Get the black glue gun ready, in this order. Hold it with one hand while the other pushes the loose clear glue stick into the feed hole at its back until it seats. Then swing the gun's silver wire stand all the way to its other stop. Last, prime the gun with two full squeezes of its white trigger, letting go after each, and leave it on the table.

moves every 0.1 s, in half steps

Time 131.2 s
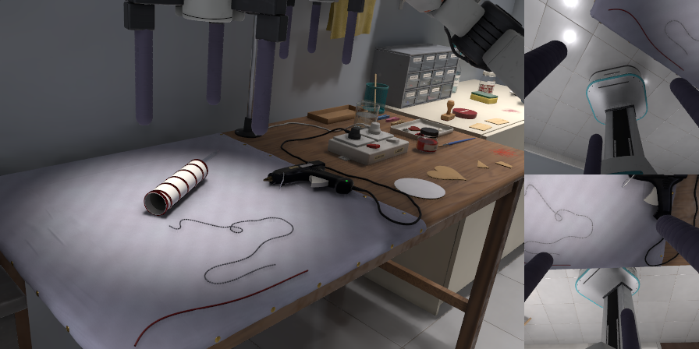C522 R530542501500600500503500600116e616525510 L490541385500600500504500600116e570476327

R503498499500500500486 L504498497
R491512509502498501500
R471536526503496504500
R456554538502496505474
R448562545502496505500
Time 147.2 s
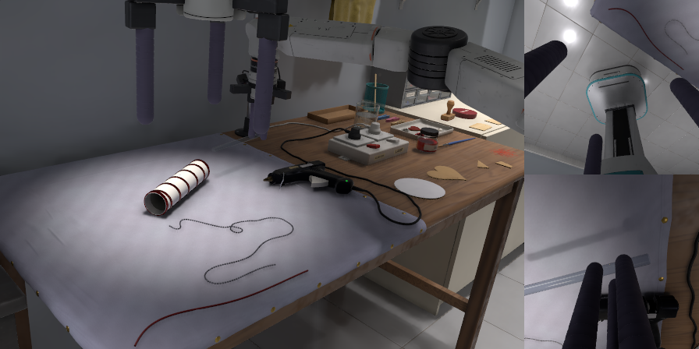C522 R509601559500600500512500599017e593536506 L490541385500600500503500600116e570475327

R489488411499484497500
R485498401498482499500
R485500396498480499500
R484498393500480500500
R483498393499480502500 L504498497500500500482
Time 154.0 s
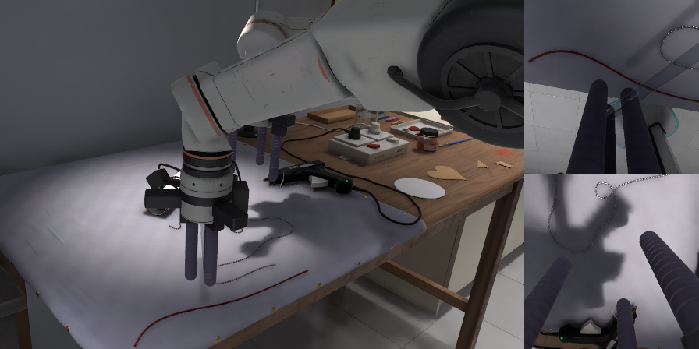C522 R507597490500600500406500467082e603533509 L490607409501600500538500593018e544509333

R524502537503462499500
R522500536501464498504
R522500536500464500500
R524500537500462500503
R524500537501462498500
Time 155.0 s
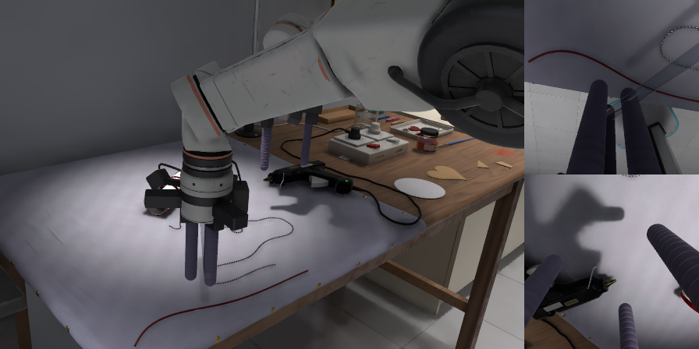C522 R519599511499600500452499412096e617543513 L490607409501600500538500593018e544509333

R522500536503464499500
R524500537503462499500
R525500535500462500500
R525498535500464500500
R524498537501464498500
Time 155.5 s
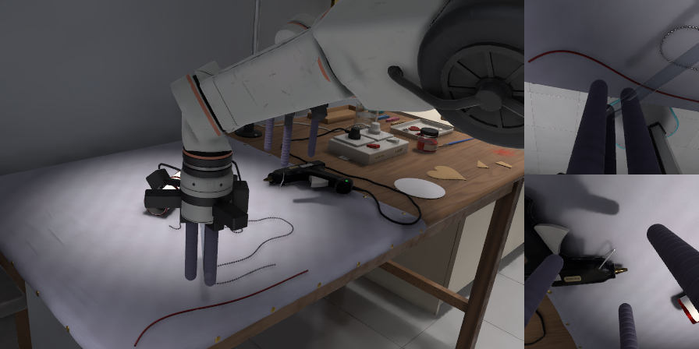C522 R525600522499600500486500401096e623550513 L490607409501600500538500593018e544509333

R524500537503462499500
R525502535502462501500
R525500535500464500500
R524500537501464498500
R522498536500462500500
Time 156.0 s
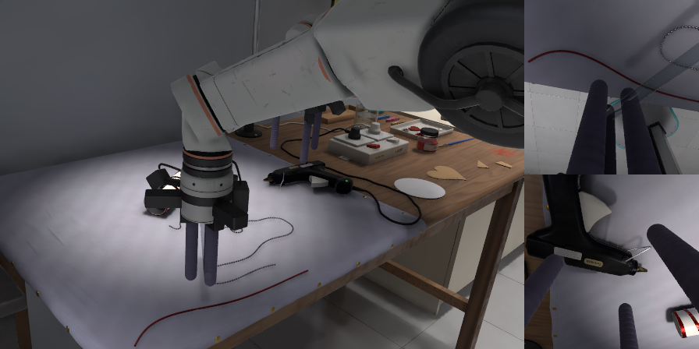C522 R531601532500600500522500403096e626554513 L490607409501600500538500593018e544509333

R525500535500462500500
R524500537502464501500
R524500537503464499500
R522498531501466498500
R514498516500480500500
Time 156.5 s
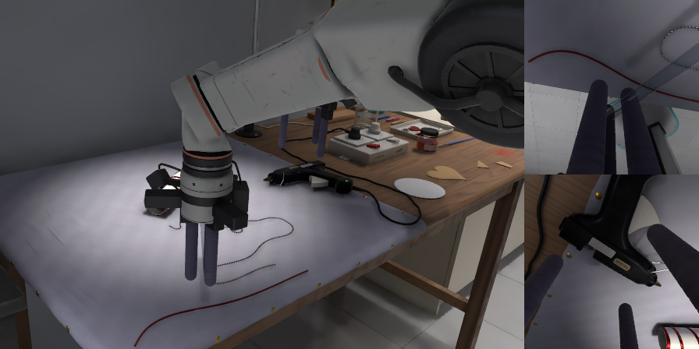C522 R537601542500600499552500414096e629557513 L490607409501600500538500593018e544509333

hold
R503498499
hold
R505504498500500500497
R520530497
R531554496
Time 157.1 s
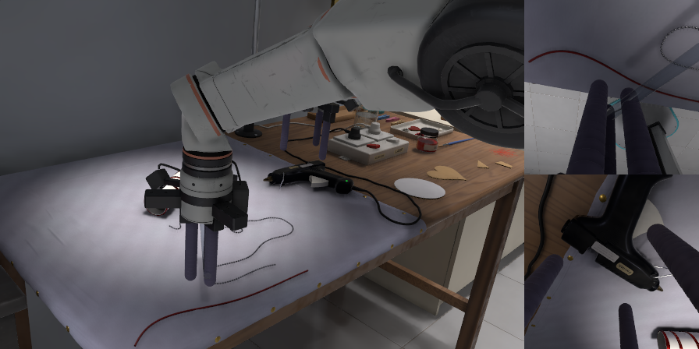C522 R539605542500600500554500416095e631559512 L490607408501600500538500593018e544509333

R526556497
R513546497
R504542496
R502536496
R501520498
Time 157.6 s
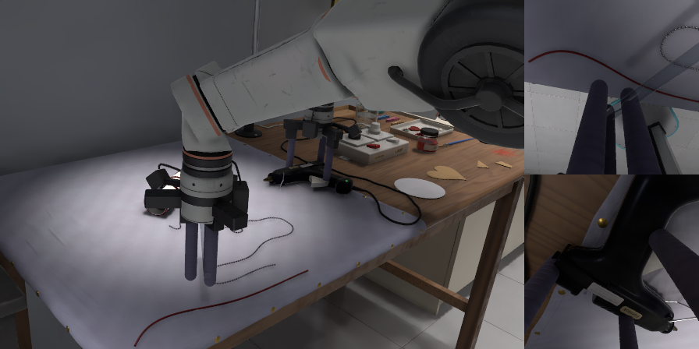C522 R542619542500600499554500416093e635565511 L490607408501600500538500593018e544509333

hold
hold
R504496497500500500460
R504496497500500500460
R503496499502500501460
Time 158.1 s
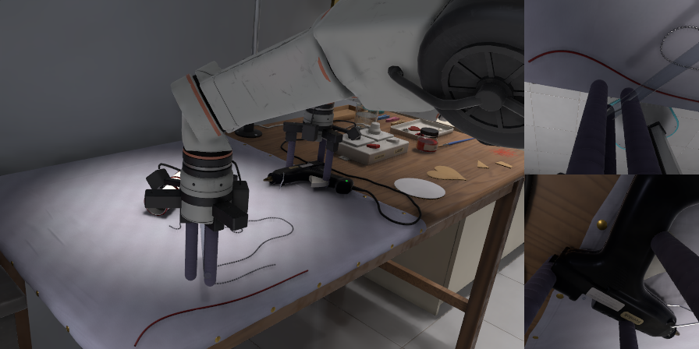C522 R542620542500600500554500416086e636565511 L490607409501600500538500593018e544509333

hold
R501496498500500500460
R501496498500500500490
R503496499500500500490
R504496497500500500490
hold
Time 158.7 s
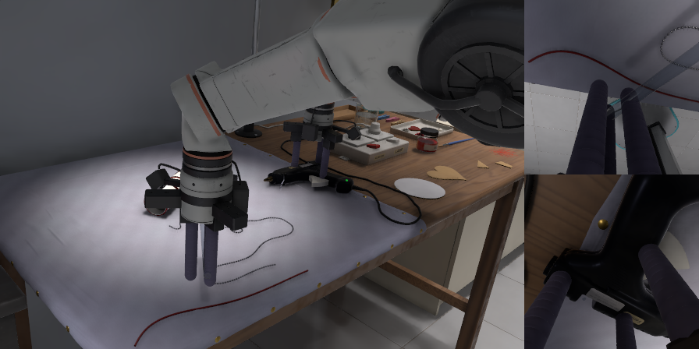C522 R542620542499600500554500416069e636565511 L490607409501600500538500593018e544509333

hold
hold
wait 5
R503450495 L522490491501498503500
R500408491 L543480486499496502500
R497406479500508500500 L551474483500496500500
